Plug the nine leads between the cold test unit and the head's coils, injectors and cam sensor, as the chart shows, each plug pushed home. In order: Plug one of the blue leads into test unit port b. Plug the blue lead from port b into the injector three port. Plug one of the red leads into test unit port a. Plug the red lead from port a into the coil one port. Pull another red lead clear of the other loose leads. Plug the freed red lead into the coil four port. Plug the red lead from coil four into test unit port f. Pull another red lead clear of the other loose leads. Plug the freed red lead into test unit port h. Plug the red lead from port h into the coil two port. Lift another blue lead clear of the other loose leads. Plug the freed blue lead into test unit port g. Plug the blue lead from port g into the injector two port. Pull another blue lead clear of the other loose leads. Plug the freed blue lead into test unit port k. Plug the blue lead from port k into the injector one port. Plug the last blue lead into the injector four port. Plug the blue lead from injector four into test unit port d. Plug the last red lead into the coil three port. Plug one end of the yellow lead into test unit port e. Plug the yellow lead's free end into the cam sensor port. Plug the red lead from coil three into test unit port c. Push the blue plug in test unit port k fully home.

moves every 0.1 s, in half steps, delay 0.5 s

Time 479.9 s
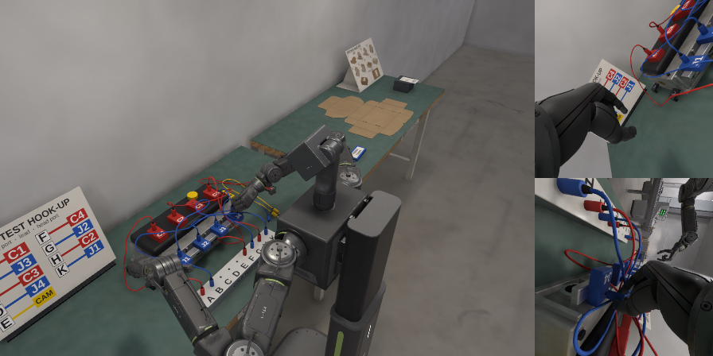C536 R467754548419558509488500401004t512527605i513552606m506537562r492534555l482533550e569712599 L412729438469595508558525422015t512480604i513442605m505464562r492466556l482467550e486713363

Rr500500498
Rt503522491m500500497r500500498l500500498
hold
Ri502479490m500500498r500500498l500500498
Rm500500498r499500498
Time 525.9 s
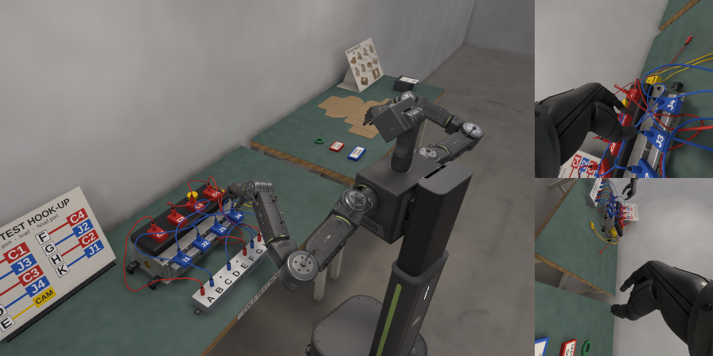C536 R616719660459581541414480453015t512520605i513559605m506536562r492534555l482532550e708708612 L472729525464592512536526410015t513480605i513441606m506463562r492466555l482467550e522717435

hold
hold
hold
B501500503
B503500514
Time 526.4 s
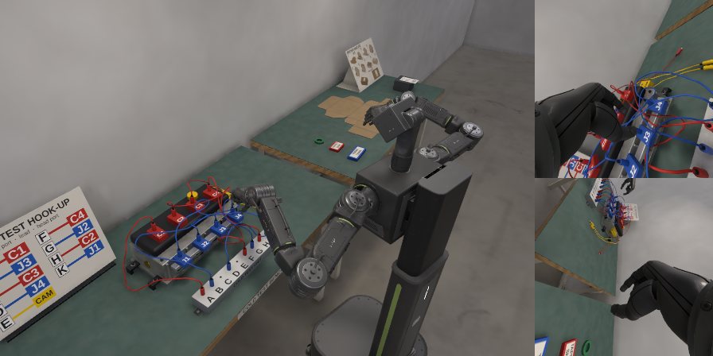C536 R616719660459581541414480453015t512520605i513559605m506536562r492534555l482532550e708708612 L477729521471594515536526410015t513480605i513441606m506463562r492466555l482467550e528720431

B506500529
L498500499 B509500543
B512499555
B514499564
B515500570
B516500573
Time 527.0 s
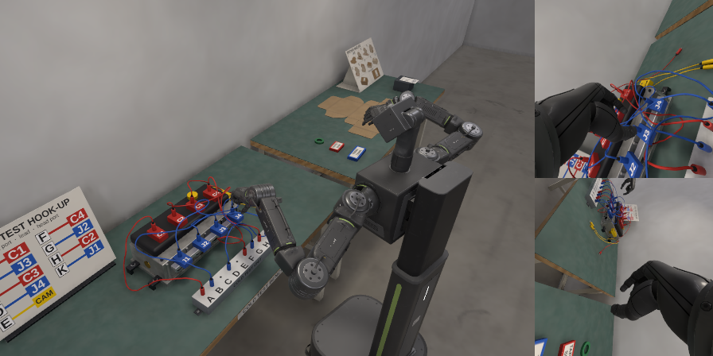C536 R612719661457581540415480451015t512520605i513559605m506536562r492534555l482532550e704708616 L476729518471595514539525411015t513480605i513441606m506463562r492466555l482467550e530720428

B515500573
B514500569
B513500561
B511500550
B508500538
